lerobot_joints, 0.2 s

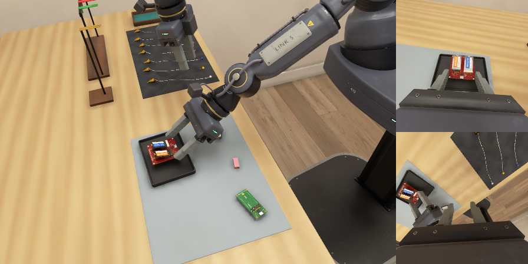R joints 29 45 33 70 -38 81 -123, 534 -319 161, -14 10 -98, -74 -67 4, 40. L joints -61 95 -50 64 -10 7 66, 648 -173 41, 78 -9 -62, -12 -99 0, 63. Torso joints 534. Camera 783 297 603, -26 -62 -73, -89 45 -6
{"right_j1.pos": 29.1, "right_j2.pos": 44.9, "right_j3.pos": 33.4, "right_j4.pos": 70.3, "right_j5.pos": -37.8, "right_j6.pos": 81.2, "right_j7.pos": -123.5, "right_grip.pos": 36, "left_j1.pos": -60.9, "left_j2.pos": 94.6, "left_j3.pos": -50.3, "left_j4.pos": 64.2, "left_j5.pos": -10.4, "left_j6.pos": 7.2, "left_j7.pos": 65.6, "left_grip.pos": 57, "t1.pos": 533.5}

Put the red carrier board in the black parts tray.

{"right_j1.pos": 29.0, "right_j2.pos": 44.9, "right_j3.pos": 33.4, "right_j4.pos": 70.3, "right_j5.pos": -37.8, "right_j6.pos": 81.2, "right_j7.pos": -123.4, "right_grip.pos": 36, "left_j1.pos": -60.9, "left_j2.pos": 97.5, "left_j3.pos": -51.7, "left_j4.pos": 62.9, "left_j5.pos": -9.2, "left_j6.pos": 6.7, "left_j7.pos": 67.3, "left_grip.pos": 48, "t1.pos": 533.6}
